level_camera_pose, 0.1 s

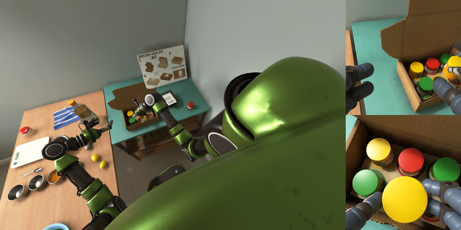R -236 720 437, -35 87 36, 71 -1 71, 39, tips 0 -28 145, 12 28 146, -12 28 146. L -396 603 302, 4 50 86, 100 0 -4, 66, tips 0 42 145, 12 -41 146, -12 -41 146. Base. Camera 1654, 0 87 50, 100 0 0
R441680359465587536571499571039t500500500i500500500m500500500 L401651326504550586600500496066t500500500i500500500m500500500 B500500500

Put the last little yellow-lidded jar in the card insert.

R439680359464587535569500572024t500512497i500490498m500490498 Lt500499499
